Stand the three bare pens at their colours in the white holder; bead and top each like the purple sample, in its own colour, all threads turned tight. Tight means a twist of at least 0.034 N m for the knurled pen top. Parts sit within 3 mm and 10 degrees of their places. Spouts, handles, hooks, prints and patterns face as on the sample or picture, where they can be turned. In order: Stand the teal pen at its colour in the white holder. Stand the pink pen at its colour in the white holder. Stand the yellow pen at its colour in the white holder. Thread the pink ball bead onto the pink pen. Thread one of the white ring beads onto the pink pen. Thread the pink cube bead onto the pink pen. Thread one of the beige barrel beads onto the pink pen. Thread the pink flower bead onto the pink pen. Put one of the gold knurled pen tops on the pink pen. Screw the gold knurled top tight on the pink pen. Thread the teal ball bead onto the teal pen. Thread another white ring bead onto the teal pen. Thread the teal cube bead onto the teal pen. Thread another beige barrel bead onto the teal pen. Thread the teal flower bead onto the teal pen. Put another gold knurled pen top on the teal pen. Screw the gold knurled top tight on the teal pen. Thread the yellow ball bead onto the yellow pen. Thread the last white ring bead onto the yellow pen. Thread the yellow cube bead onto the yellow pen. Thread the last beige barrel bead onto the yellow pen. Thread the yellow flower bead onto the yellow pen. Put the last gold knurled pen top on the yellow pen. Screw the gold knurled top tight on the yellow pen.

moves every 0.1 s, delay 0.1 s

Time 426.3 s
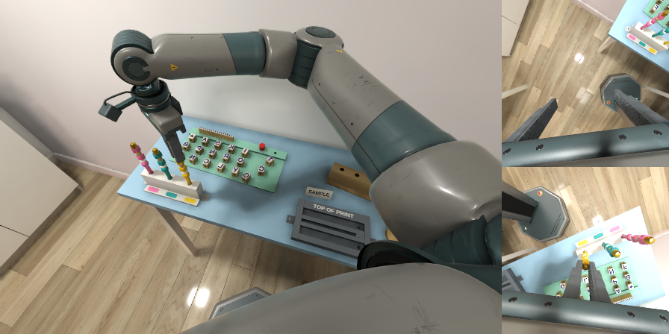C553 R449612341500600500435500576014e532553360 L361568277500600500593500535128e337535203

R502499499
hold
R502499499500488500510
R502499499500467500500
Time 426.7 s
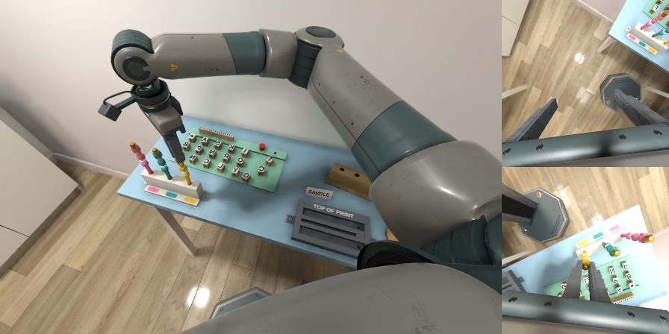C553 R449612341500600500434500575024e532553360 L361568277500600500593500535128e337535203

R502499499500447500500
R502500499500436500500
R501500499500432500500
R501499499500430500500
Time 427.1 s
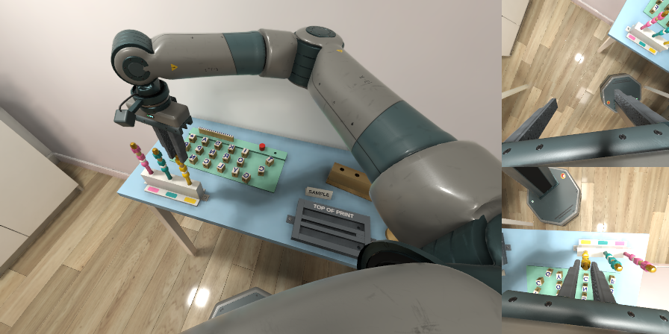C553 R450612341500600500402500521024e532553360 L361568277500600500594500535128e337535203

R501499499500430500500
R502499499500430500500
R502499499500430500500
R502499499500430501500
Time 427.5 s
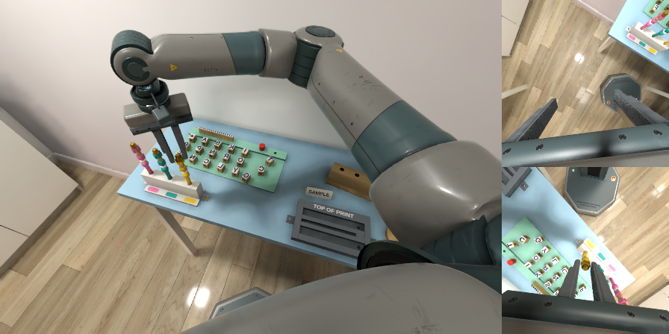C553 R450612341501600500417501445024e532553360 L361568277500600500593500535128e337535203

R501499499500430501500
R501499499500430500500
R501499500500430500500
R501499500500430500500
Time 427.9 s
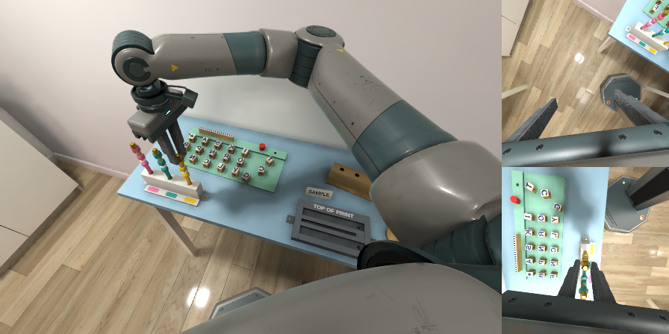C553 R449612341500600500481500402024e532553360 L361568277500600500593500535128e337535203

R501499499500430500500
R502499499500430500500
R502499499500430500500
R502499499500430500500
